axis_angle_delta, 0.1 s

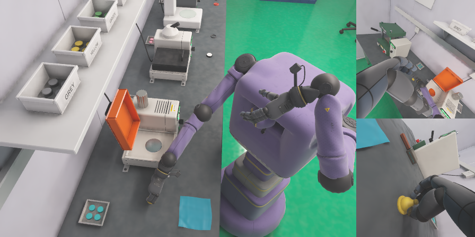R 727 -138 853, 43 -19 -88, 74 64 23, 19, tips 16 21 106, 26 56 107, 7 56 107. L 408 49 1447, 3 -83 -55, -92 -24 32, 83, tips 17 11 104, 26 -92 107, 7 -92 107. Camera 950 360 2051, -40 -52 -76, -79 61 0

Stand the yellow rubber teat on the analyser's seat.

right position: -0.1 0.0 1.4; rotation: -0.01 0.06 -1.00 1.0; gripper: 0.4; thumb: 0.2 0.4 -0.1; index: 0.0 -0.3 0.0; middle: 0.0 -0.1 0.0
left position: 0.0 0.0 0.0
